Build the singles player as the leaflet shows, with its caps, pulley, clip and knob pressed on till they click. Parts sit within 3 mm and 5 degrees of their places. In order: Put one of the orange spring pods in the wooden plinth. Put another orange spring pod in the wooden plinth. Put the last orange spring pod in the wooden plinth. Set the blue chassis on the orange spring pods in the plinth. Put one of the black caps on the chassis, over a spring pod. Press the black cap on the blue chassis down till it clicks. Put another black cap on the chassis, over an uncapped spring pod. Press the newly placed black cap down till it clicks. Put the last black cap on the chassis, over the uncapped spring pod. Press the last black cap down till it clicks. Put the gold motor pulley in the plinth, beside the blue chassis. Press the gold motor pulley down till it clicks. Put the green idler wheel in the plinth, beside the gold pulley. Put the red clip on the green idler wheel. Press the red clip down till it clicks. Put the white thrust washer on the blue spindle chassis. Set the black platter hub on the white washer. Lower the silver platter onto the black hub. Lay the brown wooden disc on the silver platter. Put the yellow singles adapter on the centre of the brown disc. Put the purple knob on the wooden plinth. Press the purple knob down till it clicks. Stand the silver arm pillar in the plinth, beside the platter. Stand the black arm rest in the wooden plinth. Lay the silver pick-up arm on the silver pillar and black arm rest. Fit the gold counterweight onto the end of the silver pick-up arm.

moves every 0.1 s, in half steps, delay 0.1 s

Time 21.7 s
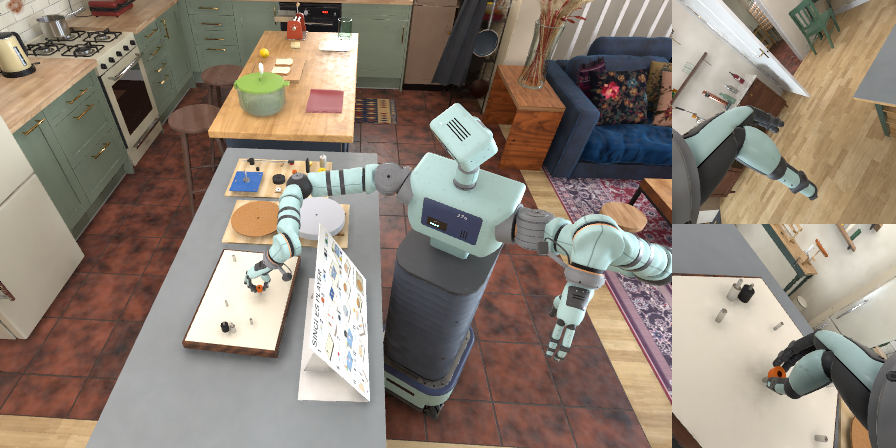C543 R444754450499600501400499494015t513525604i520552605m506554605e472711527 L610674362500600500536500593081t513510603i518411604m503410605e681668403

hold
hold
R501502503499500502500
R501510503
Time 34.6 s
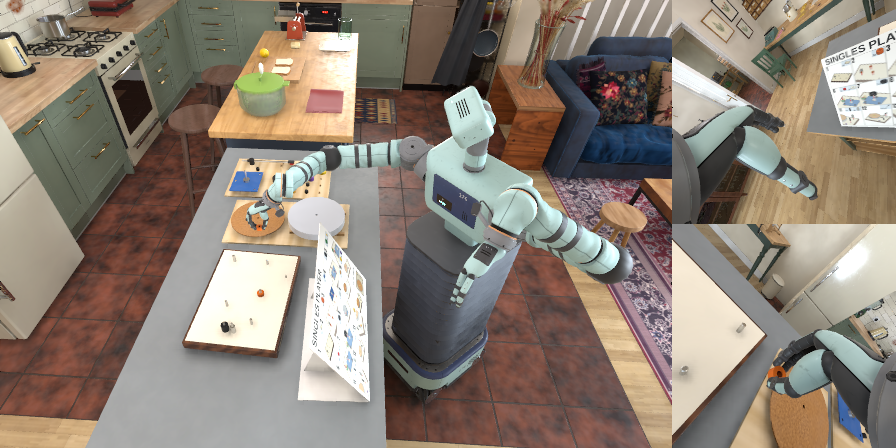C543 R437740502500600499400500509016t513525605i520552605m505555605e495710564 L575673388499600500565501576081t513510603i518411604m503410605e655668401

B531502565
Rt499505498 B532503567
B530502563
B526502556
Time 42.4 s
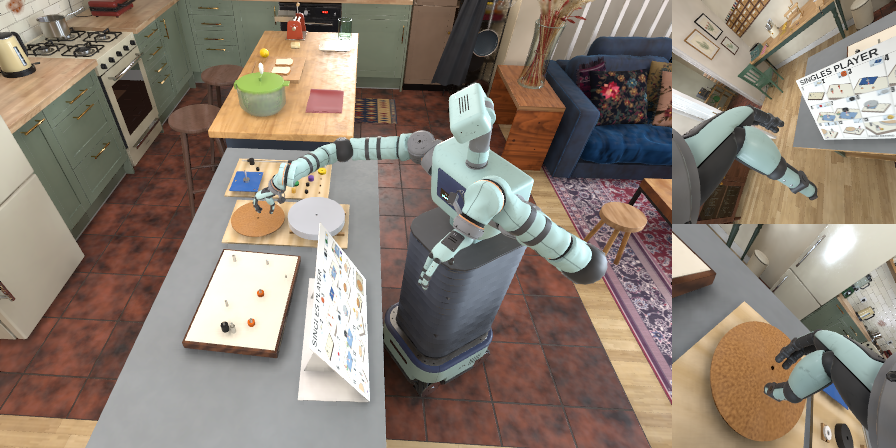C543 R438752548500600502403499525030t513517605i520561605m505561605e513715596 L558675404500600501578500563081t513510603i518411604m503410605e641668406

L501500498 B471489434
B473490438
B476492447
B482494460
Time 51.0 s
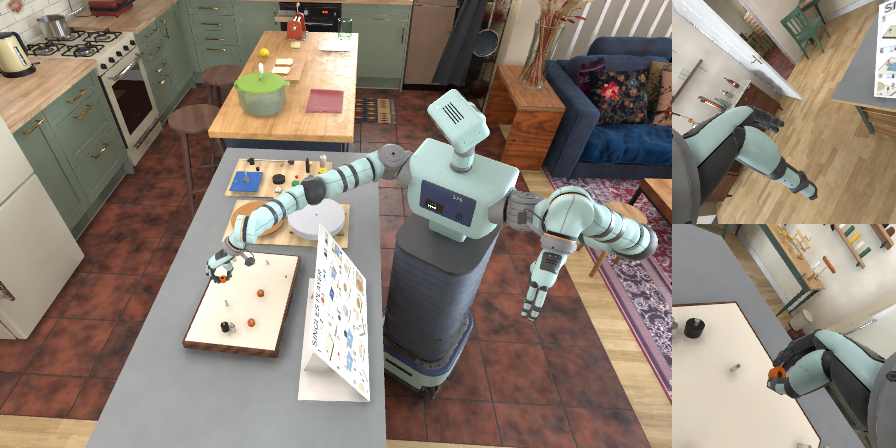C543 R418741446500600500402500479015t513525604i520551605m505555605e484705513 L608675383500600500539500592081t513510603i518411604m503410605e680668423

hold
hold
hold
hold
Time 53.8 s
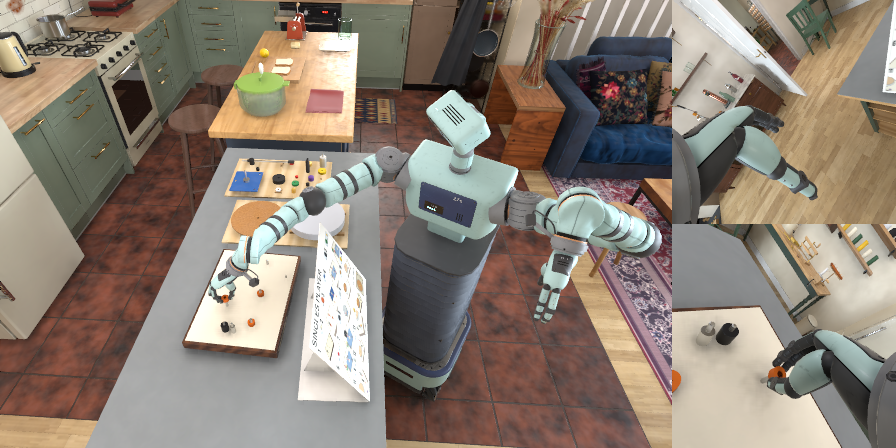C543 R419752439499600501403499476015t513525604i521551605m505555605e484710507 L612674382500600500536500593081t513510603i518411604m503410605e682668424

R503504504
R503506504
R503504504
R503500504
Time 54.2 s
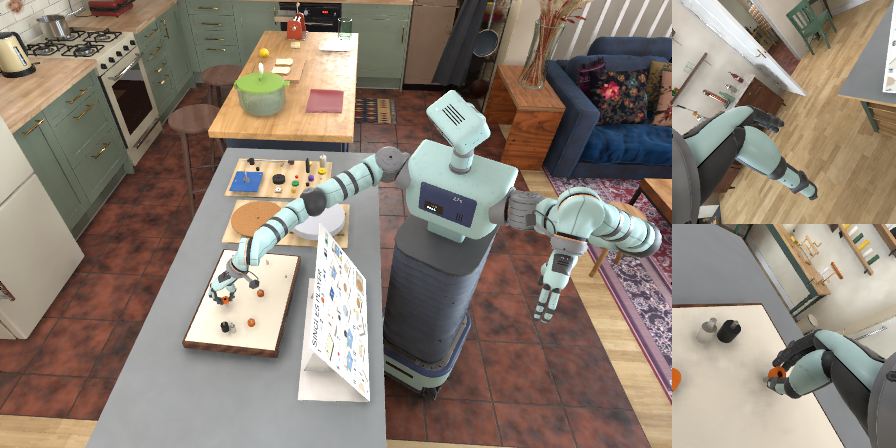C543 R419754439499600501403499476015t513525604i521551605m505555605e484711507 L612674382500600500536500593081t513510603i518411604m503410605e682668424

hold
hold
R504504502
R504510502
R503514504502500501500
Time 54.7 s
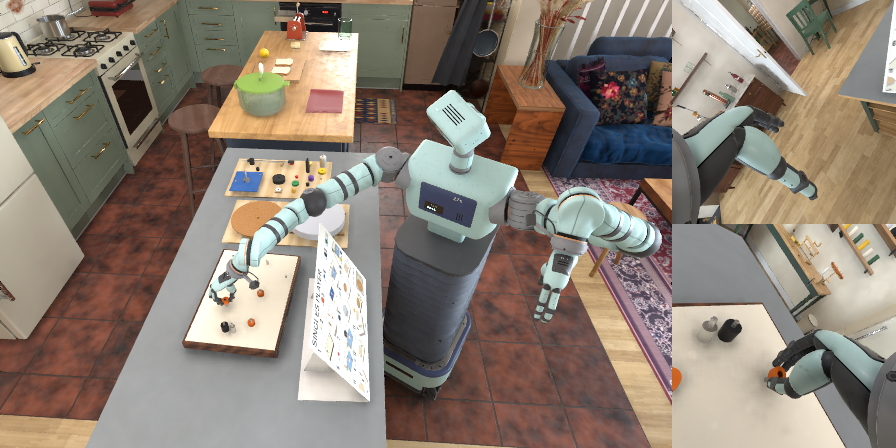C543 R419754439499600501403499476015t513525604i521551605m505555605e485712507 L612674382500600500536500593081t513510603i518411604m503410605e682668424

R504516505t501503499
R504512505t500501500i499500500m500499500
R503506504t500499500i500501500m500501500
R503502504t500499500i500502500m500502500
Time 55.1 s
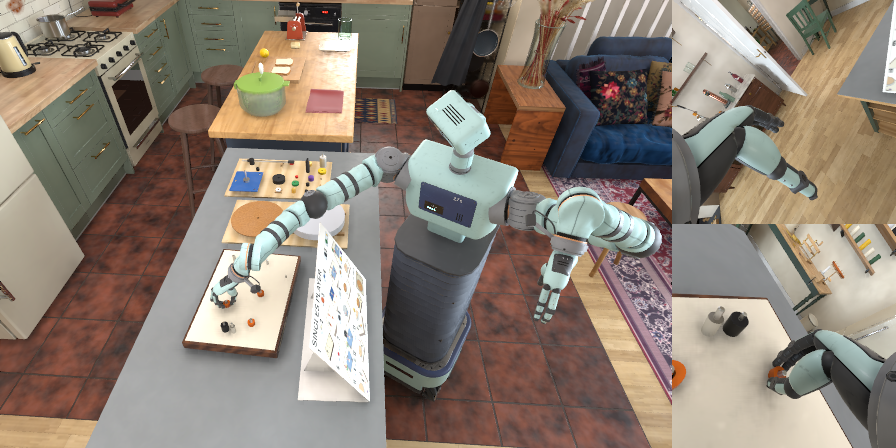C543 R420758439499600502403499476016t513525604i520551605m505555605e485713506 L612674382500600500536500593081t513510603i518411604m503410605e682668424

R503498504t500498500i500502500m500502500
Rt500497500i500503500m500503500
R503494504t500496500i500506500m500504500
R503484504m500502500
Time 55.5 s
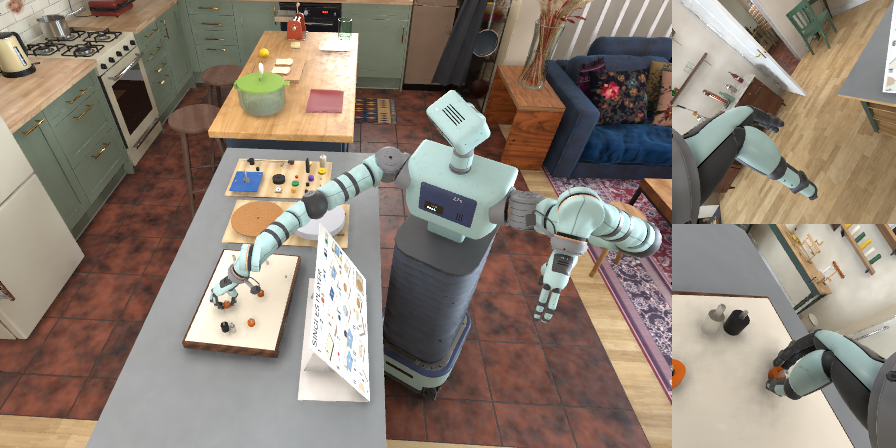C543 R419759439499600502403499476020t513523605i520554605m505558605e485713506 L612674382500600500536500593081t513510603i518411604m503410605e682668424

R503470504
R503452506500496500500
R499440515500492500500t500498500i500502500m500501500
R488448543500486500500t500495500i500505500m500504500
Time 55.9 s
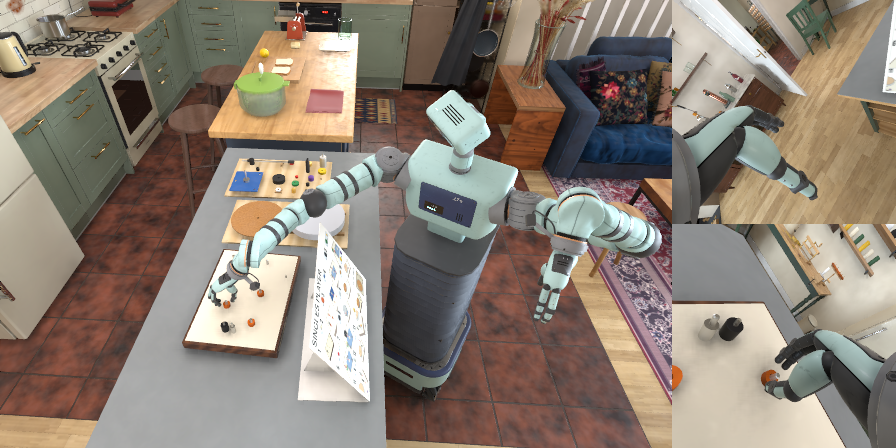C543 R419753439498600502403499475027t513520605i520559605m505560605e484711507 L612674382500600500536500593081t513510603i518411604m503410605e682668424

R475464573498478499500t500495500m500504500
R468482589499476497500
R465494595499474497500e471500589
R465498595499474497500
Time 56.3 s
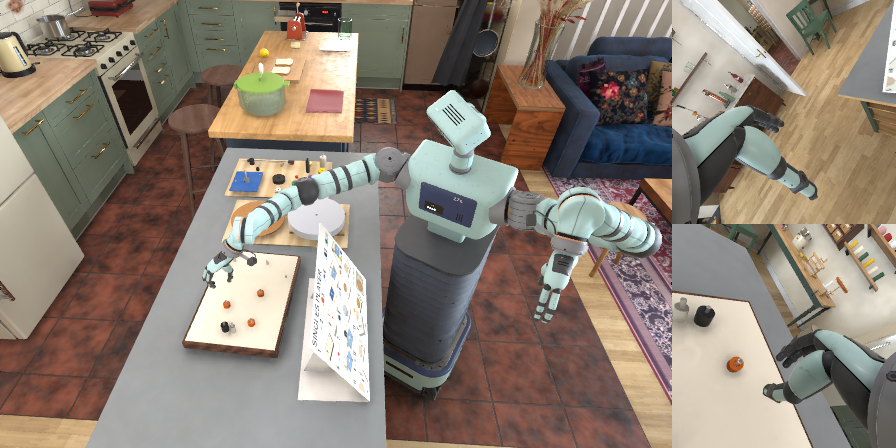C543 R414745452498600502408499462036t513515605i520564605m506563605e477711523 L612674383500600500536500593081t513510603i518411604m503410605e682668424

R465498590499476497500
R471496580499478497500
R476496566498482499500
R483498548498488499500
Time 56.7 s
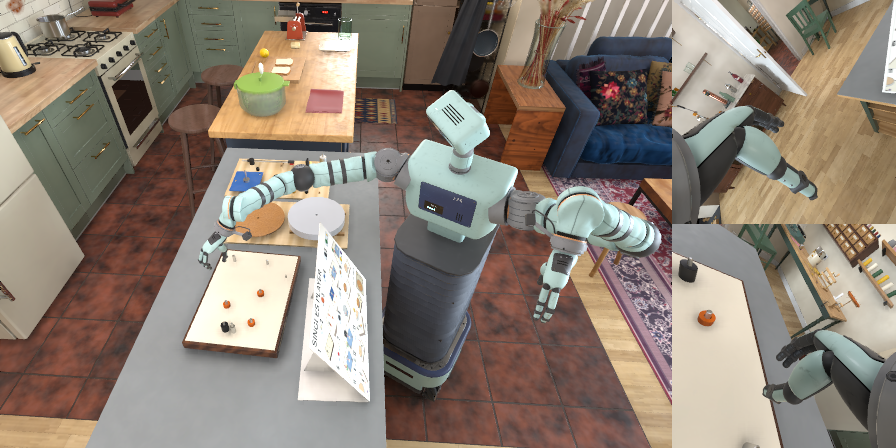C543 R407745471499600501417500445036t513515605i520564605m506564605e473711541 L611674383500600500536500593081t513510603i518411604m503410605e682668424

R490498531498492499500 L502498501
R496496516
R502496505
hold
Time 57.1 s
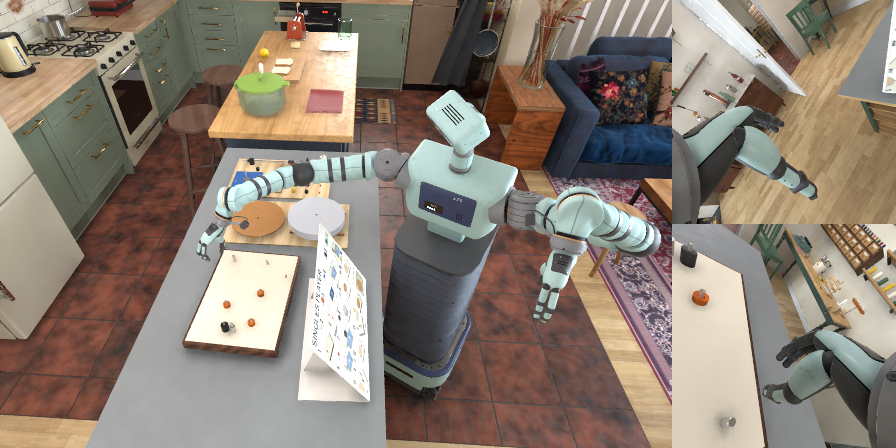C543 R404745479500600500420499439036t513515605i520564605m506564605e473710546 L611674383500600500536500593081t513510603i518411604m503410605e682668424

hold
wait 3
R503498499
hold
hold
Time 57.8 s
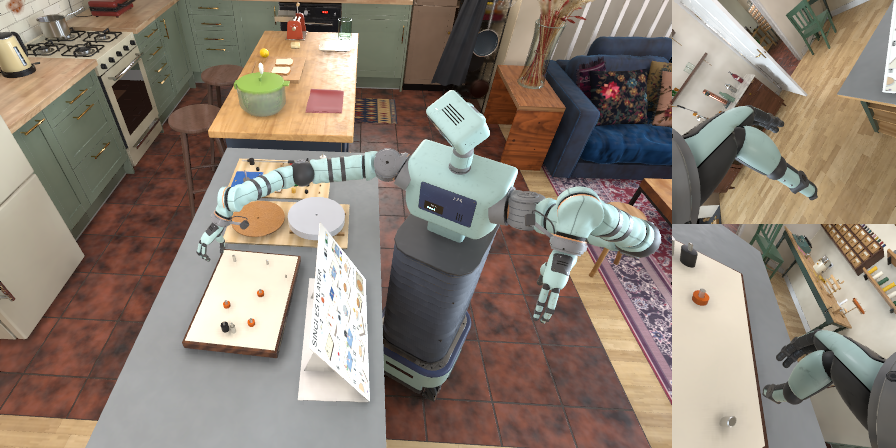C543 R404745479500600500420500440036t513515605i520564605m506564605e473710546 L611674383500600500536500593081t513510603i518411604m503410605e682668424

hold
B499499497
B498498487
B495495472
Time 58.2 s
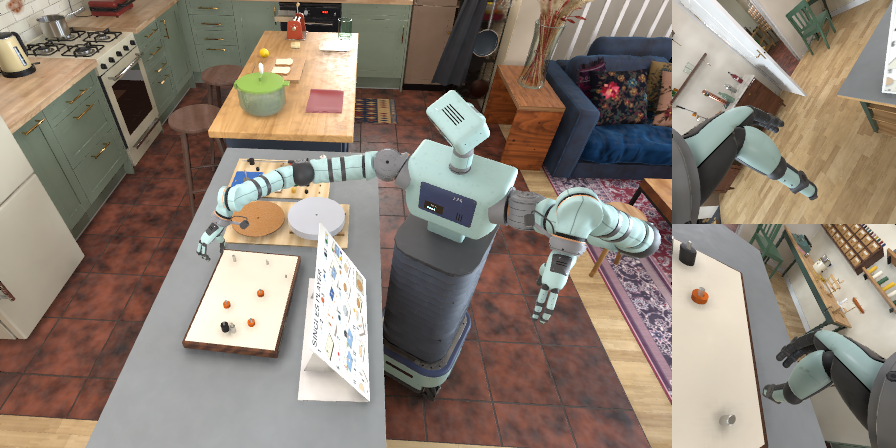C543 R403745480500600500420500440036t513515605i520564605m506564605e473711546 L610675383500600500537500593081t513510603i518411604m503410605e681668424

B492493459
B490491448
B488489438
B487488432
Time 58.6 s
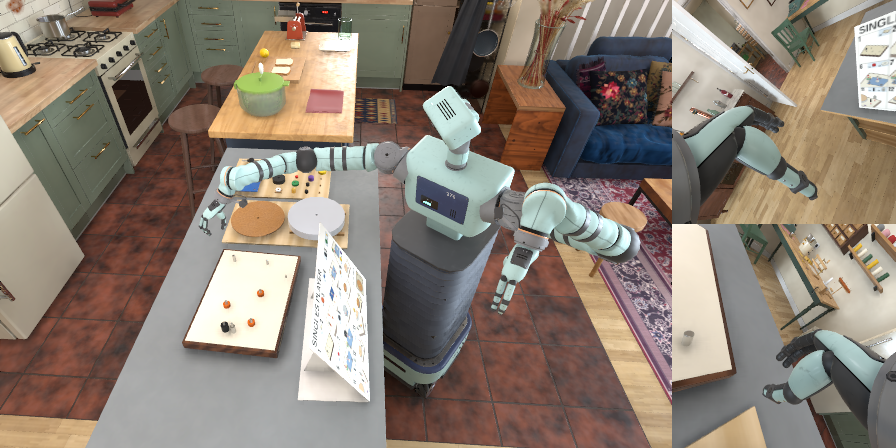C543 R397745514500600500412500452036t513515605i520564605m506564605e475710567 L589675389500600500549500587081t513510603i518411604m503410605e668668420

B487488429
B486488428
B487488432
B488489439
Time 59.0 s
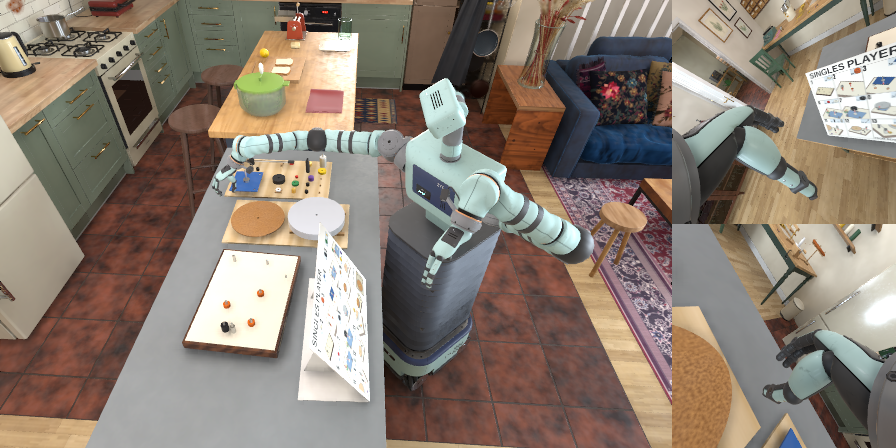C543 R398746569500600500404500472036t513515605i520564605m506564605e485711603 L557674405500600500567500574081t513510603i518411604m503410605e641668418

B490491448
B492493459
B495495473
B498498488
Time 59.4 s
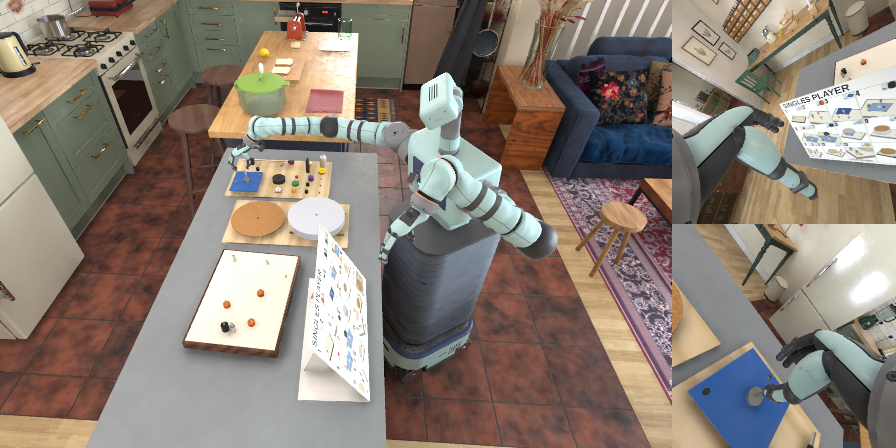C543 R404746602500600499401500485036t513515605i520564605m506564605e497711628 L540674419500600500576500564081t513510603i518411604m503410605e621668420

hold
hold
hold
hold
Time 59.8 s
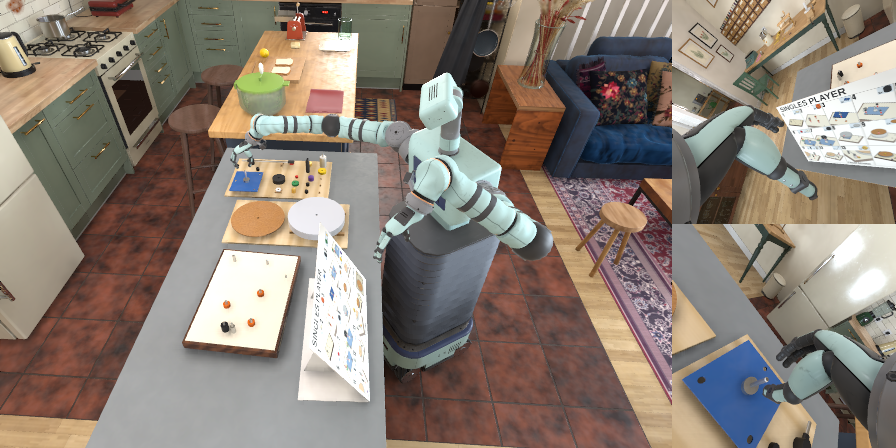C543 R405746607500600500401500487036t513515605i520564605m506564605e499711631 L537675420500600501578500563081t513510603i518411604m503410605e619668421

R503502504
R504506502
R504506500
R503504499
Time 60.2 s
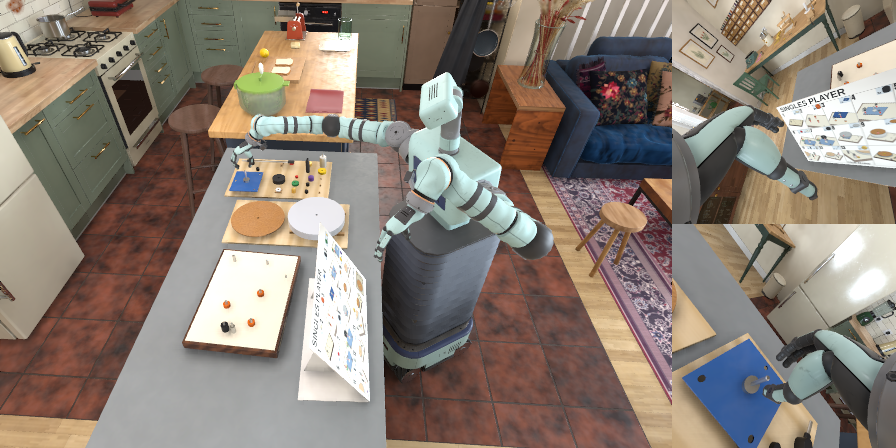C543 R405747607500600500401500487036t513515605i520564605m506564605e499711631 L537674420500600500578500563081t513510603i518411604m503410605e619668421

hold
R503498499
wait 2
R504496502
hold
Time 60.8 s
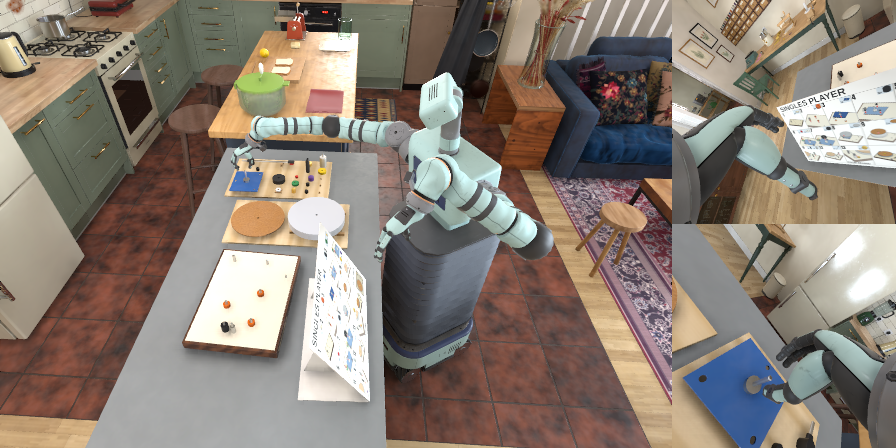C543 R405748607500600500401500487036t513515605i520564605m506564605e499712631 L537674420500600500578500563081t513510603i518411604m503410605e619668421

hold
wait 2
R504496502
hold
hold
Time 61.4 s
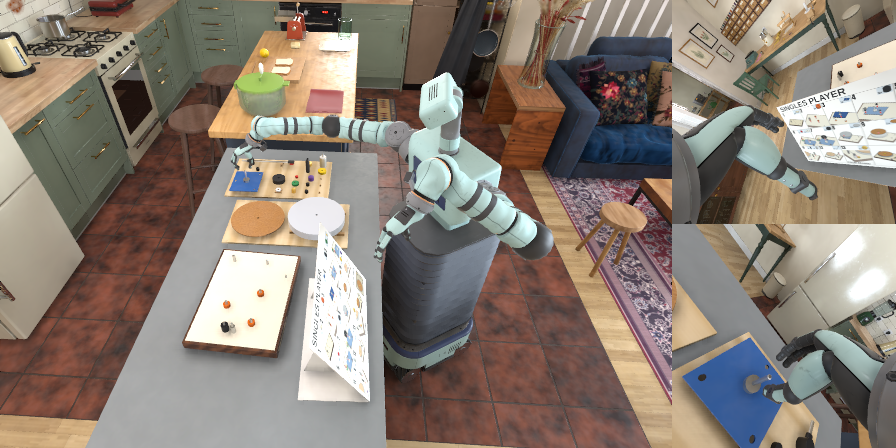C543 R405748607500600500401500487036t513515605i520564605m506564605e499712631 L537674420500600500578500563081t513510603i518411604m503410605e619668421

hold
R503506499
R503518499
R503532499
R503544499
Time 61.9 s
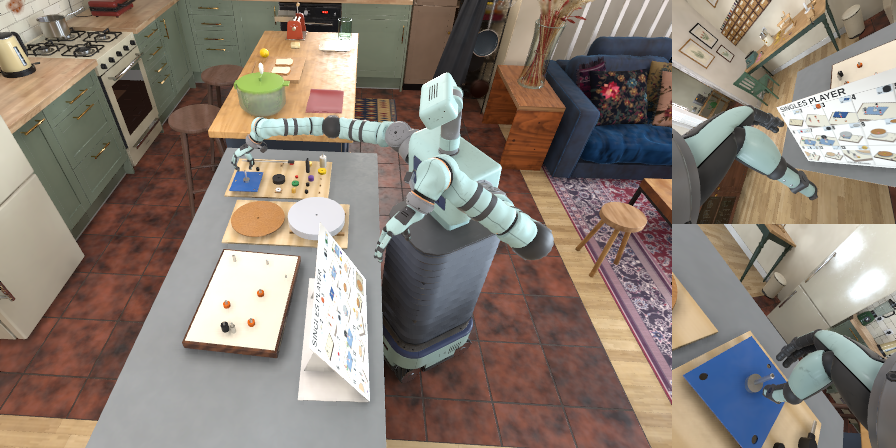C543 R405750607500600500401500487036t513515605i520564605m506564605e499713631 L537674420500600500578500563081t513510603i518411604m503410605e619668421

R503544499501500498500
R504538502
R504526500
R503516499t500504500i500497500m500497500
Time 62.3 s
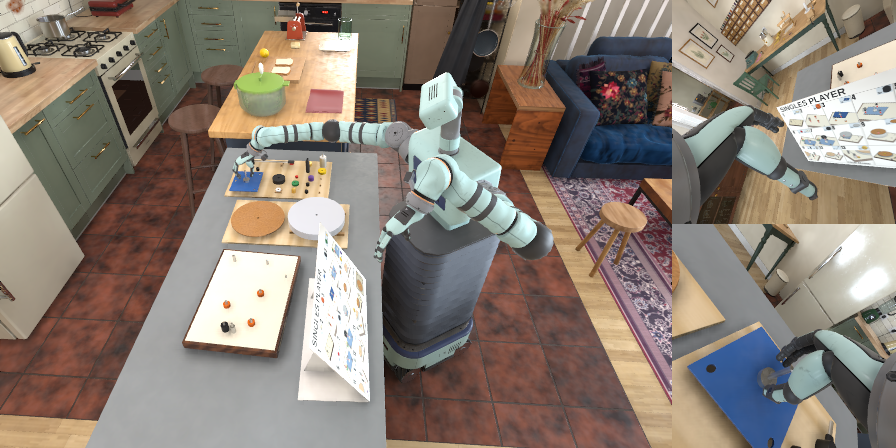C543 R405760607501600500401501487036t513515605i520564605m506564605e499717630 L537674420500600500578500563081t513510603i518411604m503410605e619668421

R503506499t500506500i500495500m500495500
Ri500495500m500495500
Rt500505500i500495500m500495500
Rt500499500i500495500m500494500
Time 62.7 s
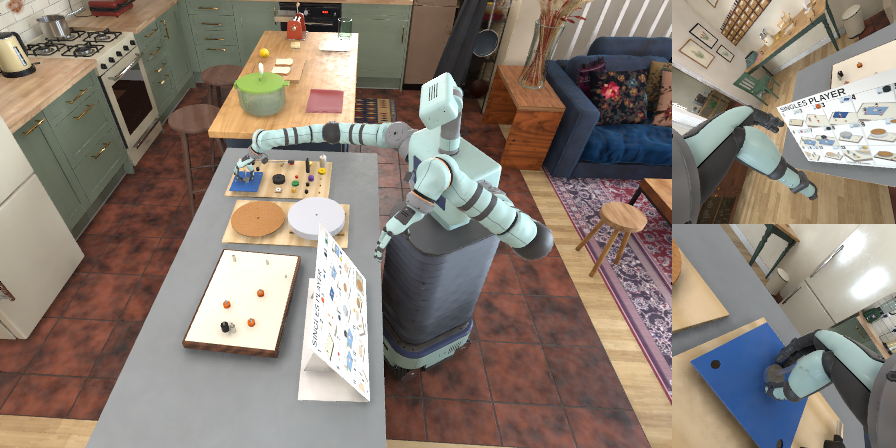C543 R405763607501600500401501487028t513519605i520560605m505559605e500718629 L537674420500600500578500563081t513510603i518411604m503410605e619668421

Rt500499500i500495500m500494500
Rt500501500i500499500m500499500
Rt500508499i499499500m500499499
Rt501513497i499498499m500498498
Ri499496498m500497498
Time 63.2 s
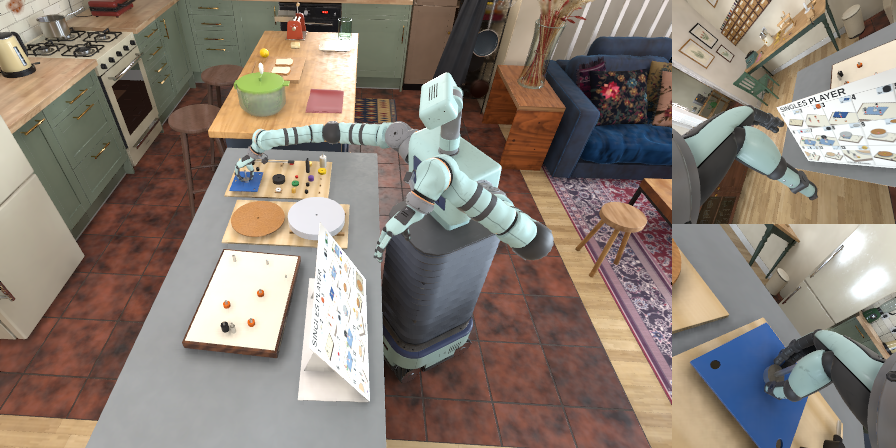C543 R405763607501600500401501487023t513520605i520556606m506556606e500718629 L537674420500600500578500563081t513510603i518411604m503410605e619668421

Ri499494498m500494498
hold
Rt500508499m499495499
hold
Rt501509498i500495499
R504494502t501508498i500496499
R502490501
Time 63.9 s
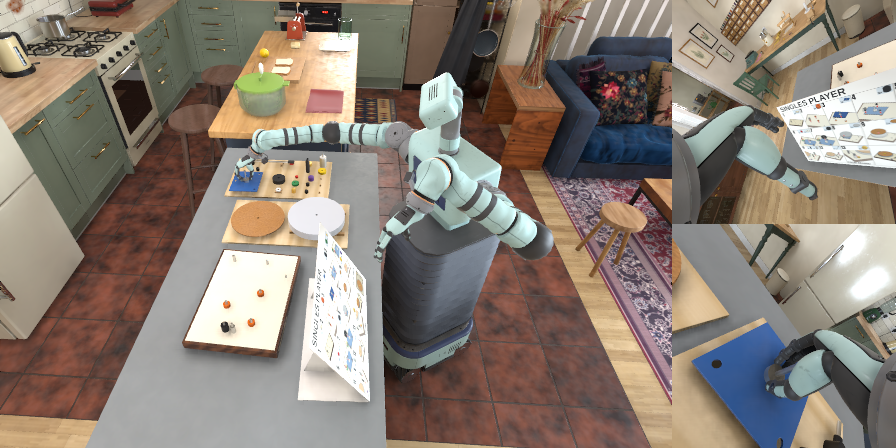C543 R405763607501600500401501487022t512521605i520556605m505556606e500718629 L537674420500600500578500563081t513510603i518411604m503410605e619668421

R503480499
R504466497
R503448495499508502500t500504499
R506436485500514500500t500503499i500499500m500498499
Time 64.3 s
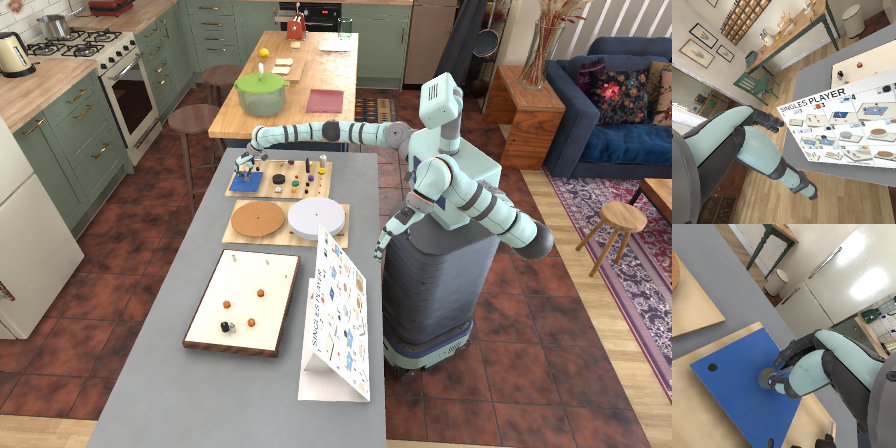C543 R405758607500600500401500488011t514528603i520552604m505552604e499716630 L537674420500600500578500563081t513510603i518411604m503410605e619668421

R507446474500516500500t499497502i500500501m501499501
R504472480t499499502i500499501m501497501
Ri500498501
Rt500504500i500496500m500495500
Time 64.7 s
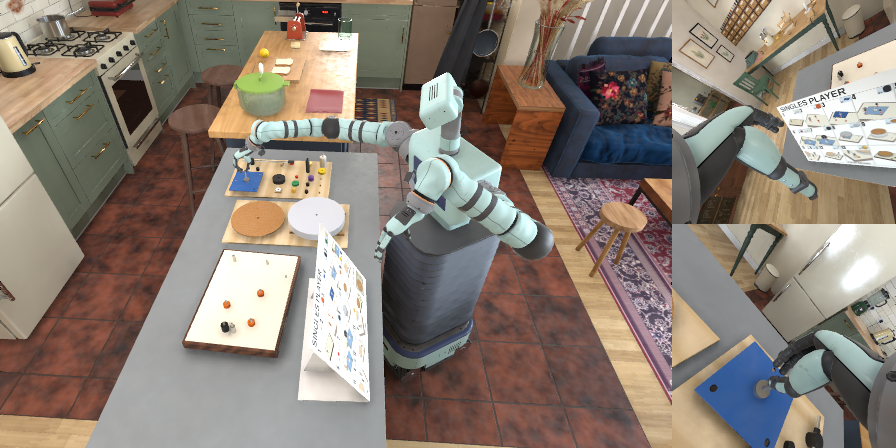C543 R406749603500600500400500497010t513527604i520551605m506550605e498712629 L537674420500600500578500563081t513510603i518411604m503410605e619668421

Rt500505500i500495500m500495500
Rt500505500i500495500m500495500
Rt500503500m500498500
R504490502500498500500t500493500i500508500m500510500
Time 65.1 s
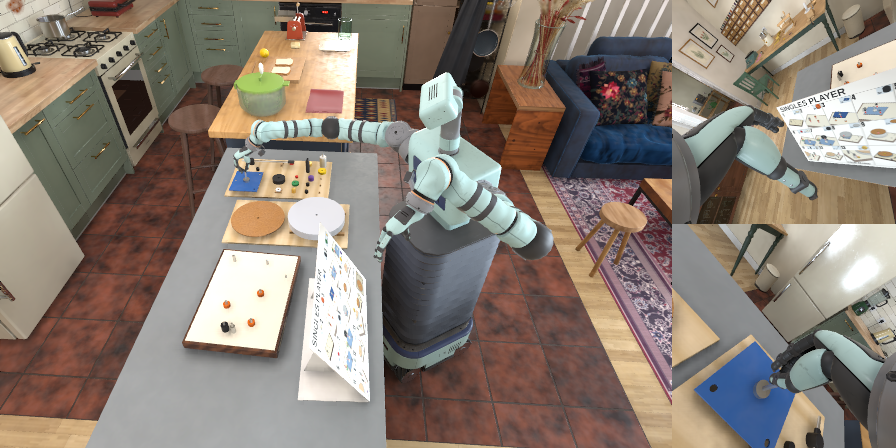C543 R406749603500600500400500497000t513532605i520546605m506544605e498712629 L537674420500600500578500563081t513510603i518411604m503410605e619668421

R503482504500494500500t500486500i500514500m500516500
R501480512500490500500t500483500i500517500m500518500
R499482522499486502500
R500492521499488502500
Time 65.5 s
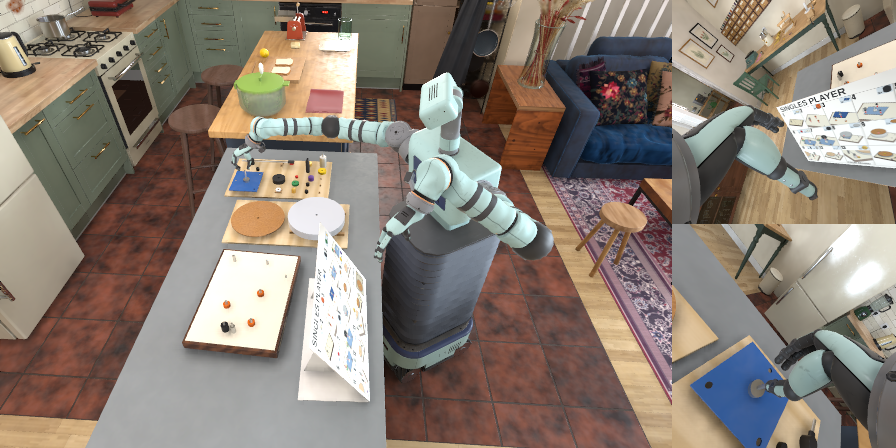C543 R405747605500600500400500491029t513519605i520560606m506561605e498711630 L537674420500600500578500563081t513510603i518411604m503410605e619668421

R503506511
R504508502
R503502499
hold
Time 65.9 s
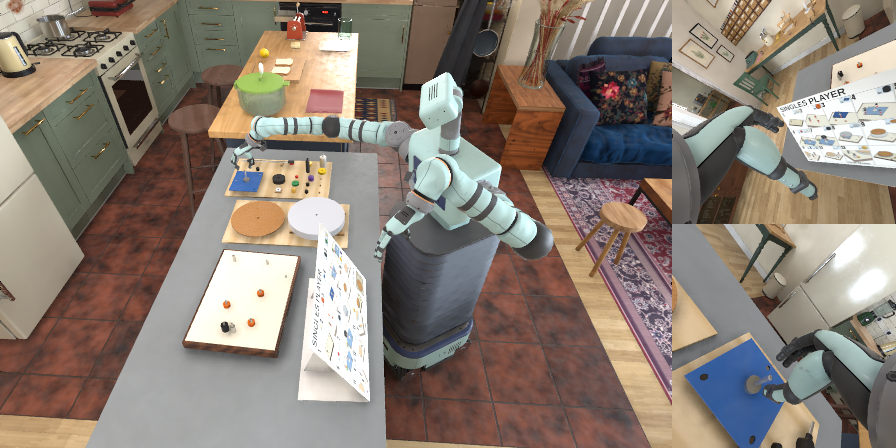C543 R405748607500600500401500487037t513515604i520564605m506564605e499712631 L537674420500600500578500563081t513510603i518411604m503410605e619668421

hold
R504498502
R504506502
R503518499
R503532499500502500500
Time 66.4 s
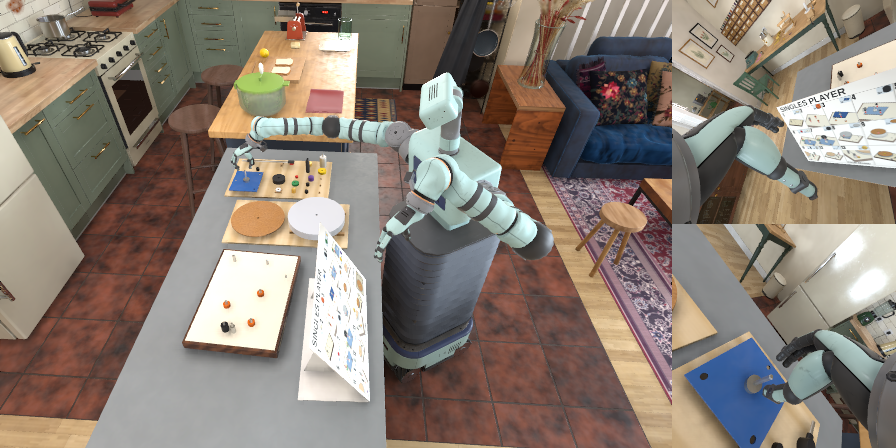C543 R405748607500600500401500487037t513515604i520564605m506564605e499712631 L537674420500600500578500563081t513510603i518411604m503410605e619668421

R503544499
R503544499
R504538502
R504526502
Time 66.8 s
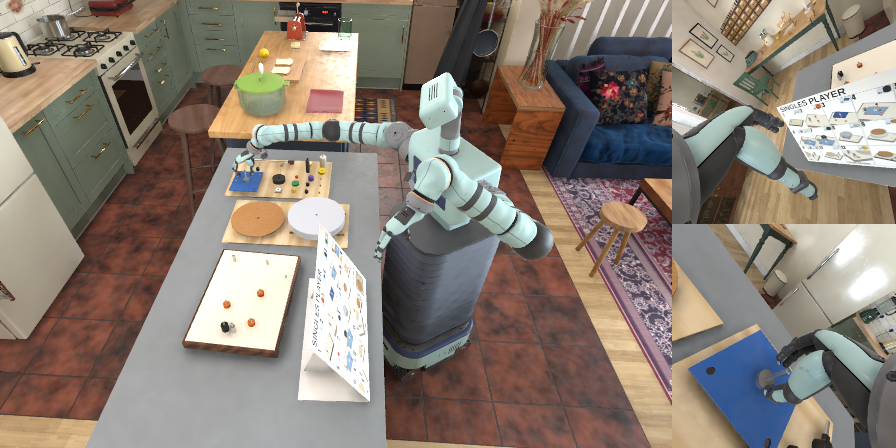C543 R405757607500600500401500488037t513515604i520564605m506564605e500716630 L537674420500600500578500563081t513510603i518411604m503410605e619668421

R503514499t500504500i500497500m500497500
R503506499t500506500i500495500m500495500
Ri500495500m500495500
Rt500505500i500494500m500495500
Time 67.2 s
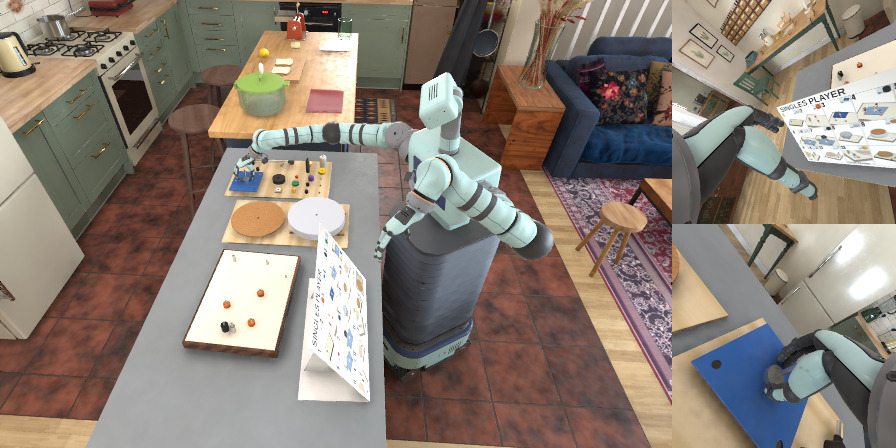C543 R405763607500600500401500488031t513518605i520561605m506561605e500719629 L537674420500600500578500563081t513510603i518411604m503410605e619668421

Rt500499500i500494500m500495500
Ri500494500m500495500
Rt500502500i500499500m500499500
Rt501509498i499499499m500499499
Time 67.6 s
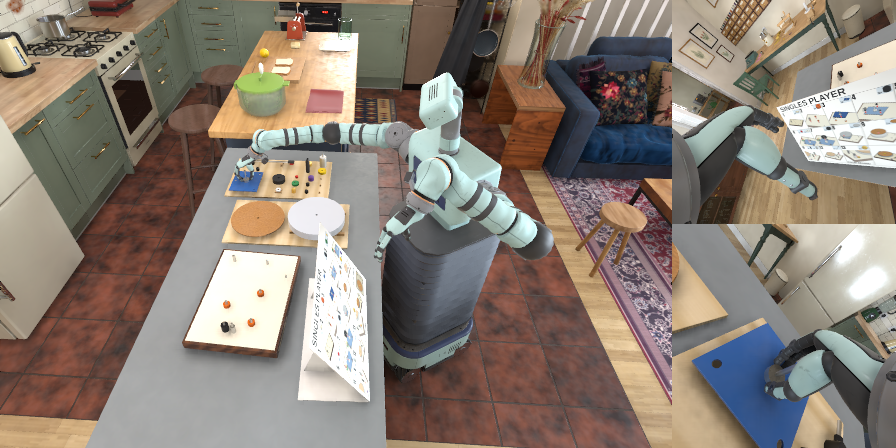C543 R405763607500600500401500488025t513518605i520555606m506556606e500719629 L537674420500600500578500563081t513510603i518411604m503410605e619668421

Rt501513497i499498498m500498498
Ri499496499
Rm499495499
Ri500495499
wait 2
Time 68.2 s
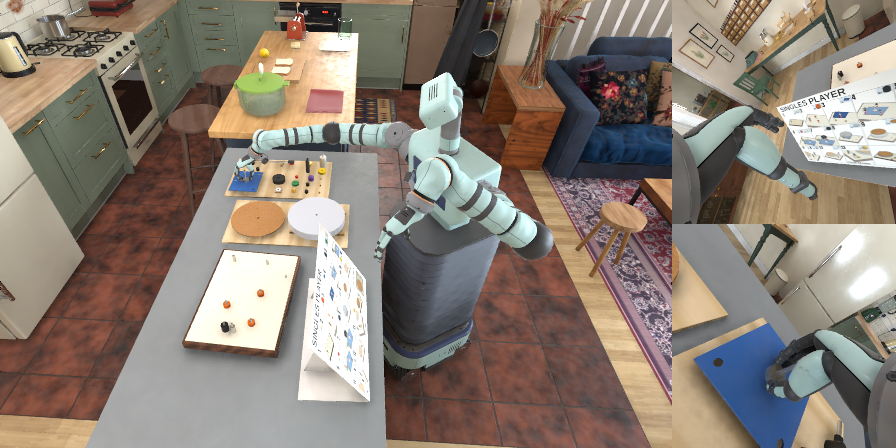C543 R405763607500600500401500488022t513522604i520555605m505556605e500719629 L537674420500600500578500563081t513510603i518411604m503410605e619668421

hold
R503494499
R503488499
R504478500
R504466500500502500500
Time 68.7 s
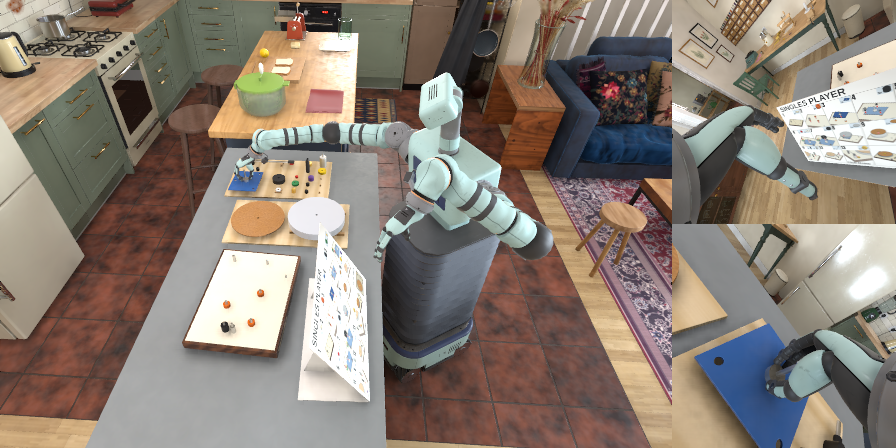C543 R405762607500600500401500488022t513522604i521555605m505556606e500718629 L537674420500600500578500563081t513510603i518411604m503410605e619668421

R503448495500508500500
R504432484500514500500
R507430458500520500500
R510442431500526500500
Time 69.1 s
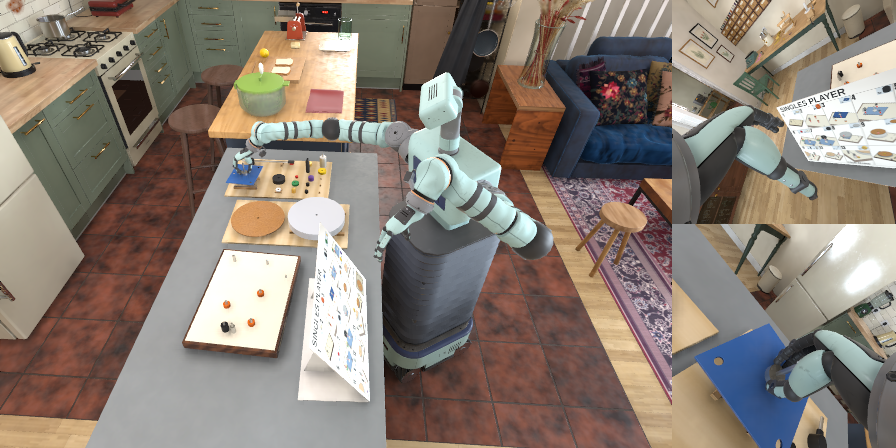C543 R405751605500600500400500496022t513522604i521555605m505556606e499714630 L537674420500600500578500563081t513510603i518411604m503410605e619668421

R512464411502528501500
R511484404502526501500
R511492413500524500500
R510494426500520500500
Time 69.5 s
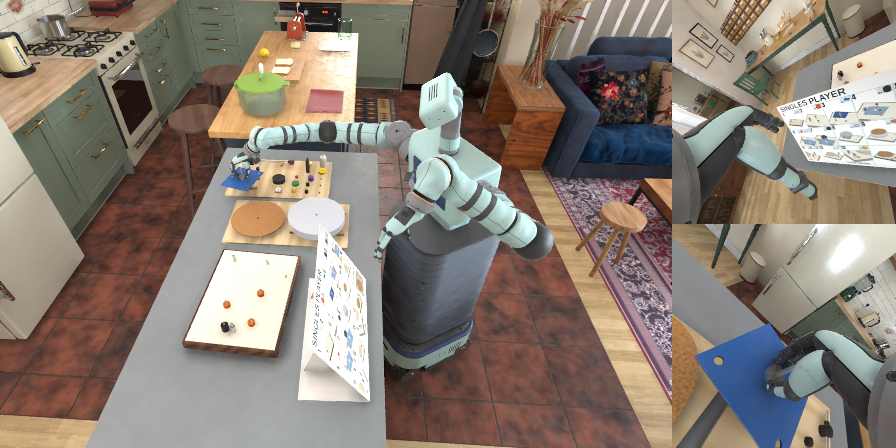C543 R407745585500600500401500516022t513522604i521555605m505556606e495712621 L537675420500600500578500563081t513510603i518411604m503410605e619668421

R508494447500514500500
R506496467500508500500
R506496485
hold
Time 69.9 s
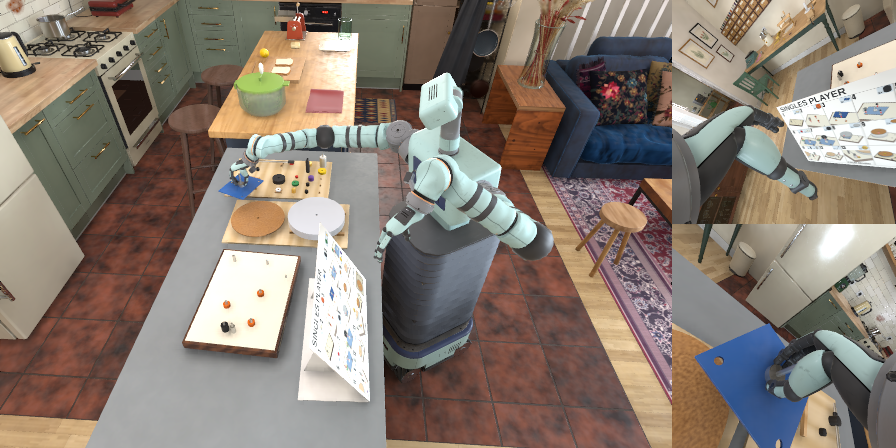C543 R408745575500600501403500526022t513522604i521555605m505556606e492713612 L537674420500600500578500563081t513510603i518411604m503410605e619668421

Rt500509499i499495499m501495498
hold
hold
hold
